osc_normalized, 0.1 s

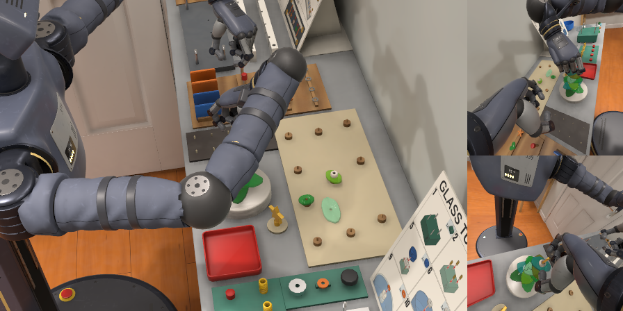R 455 -1 998, -11 -13 -99, -75 66 0, 26, tips 16 18 106, 16 75 107, 6 44 74, -10 40 66, -21 39 60. L 459 180 1047, -24 -25 -94, -74 67 1, 16, tips 17 -26 107, 18 -68 108, 7 -44 74, -9 -41 66, -21 -39 60. Camera 459 -1107 2012, -1 72 -69, 99 -7 -8

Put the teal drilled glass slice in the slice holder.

[0.002, 0.002, -0.044, 0.000, 0.000, 0.000, 0.46, 0.000, 0.000, 0.000, 0.000, 0.000, 0.000, 0.000, 0.000, 0.000, 0.000, 0.000, 0.000, 0.000, 0.000, 0.000, 0.000, 0.000, 0.000, 0.000, 0.000, 0.000, 0.68, 0.000, 0.000, 0.000, 0.000, 0.000, 0.000, 0.000, 0.000, 0.000, 0.000, 0.000, 0.000, 0.000, 0.000, 0.000]
